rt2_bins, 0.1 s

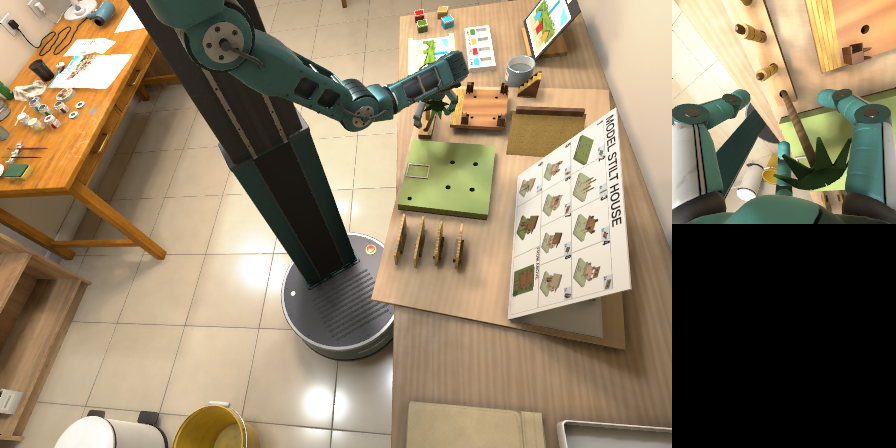R -36 466 118, -16 1 -99, 98 -7 -16, 88, tips 0 -52 152, 45 26 152, -46 26 152. Base. Camera 715 -32 975, -55 8 -83, 45 87 -20

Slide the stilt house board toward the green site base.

0 131 128 128 127 135 129 101 128 128 128 128 128 128 128 128 128 128 128 128
